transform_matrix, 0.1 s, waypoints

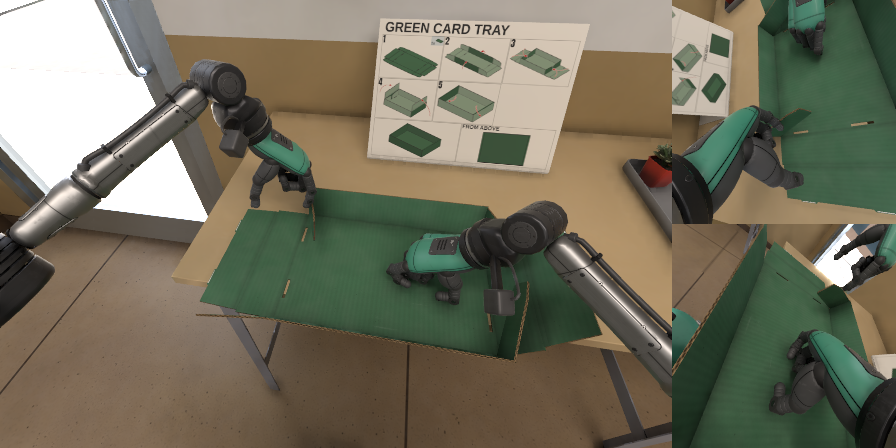R 436 -68 798, -1 -5 -100, 27 96 -5, 25, tips 17 18 107, 17 73 106, 6 43 74, -10 40 66, -22 39 60. L 527 191 888, -9 24 -97, -38 89 26, 52, tips 15 0 124, 15 -91 125, 6 -44 74, -10 -40 66, -21 -39 60. Base. Head 10 40. Camera 140 15 1281, 66 14 -74, 18 -98 -2
right matrix: -0.962 0.272 -0.010 0.436 0.272 0.961 -0.049 -0.068 -0.004 -0.049 -0.999 0.798; gripper: 0.025; thumb: 0.017 0.018 0.107; index: 0.017 0.073 0.106; middle: 0.006 0.043 0.074; ring: -0.010 0.040 0.066; little: -0.022 0.039 0.060
left matrix: -0.920 -0.382 -0.091 0.527 -0.393 0.888 0.239 0.191 -0.011 0.255 -0.967 0.888; gripper: 0.052; thumb: 0.015 0.000 0.124; index: 0.015 -0.091 0.125; middle: 0.006 -0.044 0.074; ring: -0.010 -0.040 0.066; little: -0.021 -0.039 0.060
base: 0.000 0.000 0.000
head: 0.179 0.700

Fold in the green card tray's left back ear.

right matrix: -0.965 0.262 -0.027 0.433 0.263 0.962 -0.078 -0.070 0.006 -0.082 -0.997 0.782; gripper: 0.032; thumb: 0.016 0.018 0.107; index: 0.015 0.087 0.113; ring: -0.011 0.040 0.066; little: -0.022 0.039 0.059
left matrix: -0.948 -0.309 -0.078 0.545 -0.319 0.914 0.252 0.158 -0.006 0.264 -0.965 0.881; gripper: 0.053; index: 0.015 -0.093 0.125; little: -0.021 -0.039 0.059
base: -0.001 0.000 0.000
head: 0.168 0.683
